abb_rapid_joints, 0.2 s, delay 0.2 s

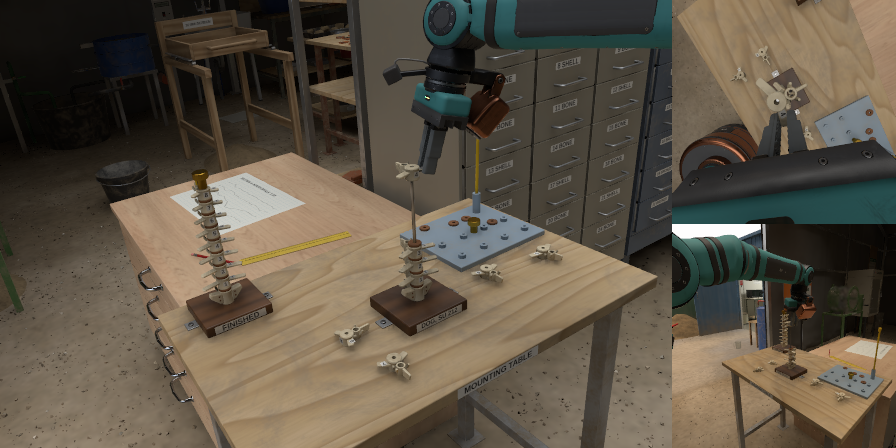R joints 4 13 79 13 80 119, 826 -8 270, 15 22 -96, 82 -57 0, 10. Camera 338 740 605, 62 -66 -43, -76 -65 -10
MoveAbsJ [4.5,13.3,79.1,13.5,79.8,118.7], vmax, fine, tool0;
g_MoveTo 10.4;

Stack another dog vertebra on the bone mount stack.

MoveAbsJ [4.1,13.8,85.5,12.6,73.7,117.8], vmax, fine, tool0;
g_MoveTo 0.5;
